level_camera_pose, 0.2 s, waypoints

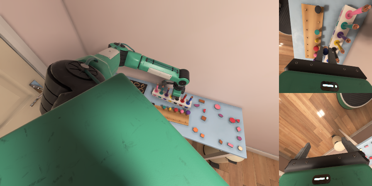R 623 608 -293, 0 100 0, -62 0 79, 110. L 235 724 435, -1 100 0, 32 0 95, 16. Base. Head 52 57. Camera 862, 0 84 54, 100 0 0
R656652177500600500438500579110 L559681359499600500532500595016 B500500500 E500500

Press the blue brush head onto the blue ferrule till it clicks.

L573675360499600500535500594000
